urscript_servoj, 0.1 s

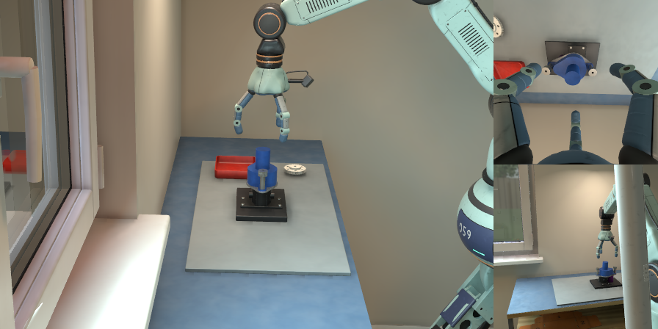R joints 24 26 80 4 66 -67, 494 -220 212, -1 0 -100, 74 67 0, 114, tips 0 -65 147, 56 32 147, -56 32 147. Torso joints 241. Base. Camera 1174 1484 781, -33 -88 -34, -94 34 3
servoj([0.4196, 0.4481, 1.3982, 0.0710, 1.1544, -1.1765])
rq_move(51)
set_thumb([0.000, -0.065, 0.147])
set_index([0.056, 0.032, 0.147])
set_middle([-0.056, 0.032, 0.147])
set_torso([0.241])
set_base([0.000, 0.000, 0.0000])

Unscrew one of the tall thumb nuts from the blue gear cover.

servoj([0.4317, 0.4730, 1.3657, 0.0684, 1.1555, -1.1433])
rq_move(49)
